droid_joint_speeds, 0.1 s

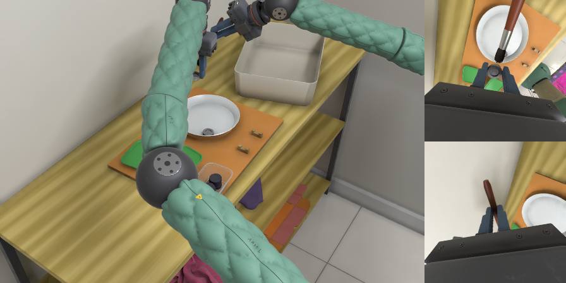R joints 96 43 -76 86 82 -51 92, 1014 -190 260, 70 47 -53, -34 -43 -83, 11. L joints 104 9 -85 57 97 -103 -13, 949 -54 216, 0 0 -100, -88 -47 0, 32. Torso joints 446. Camera 72 632 972, 56 -48 -67, -65 -76 0

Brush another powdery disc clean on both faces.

[0.00, -0.04, -0.01, 0.05, -0.08, 0.00, 0.11, 1.00, 0.00, 0.00, 0.00, 0.00, 0.00, 0.00, 0.00, 0.76, 0.000]
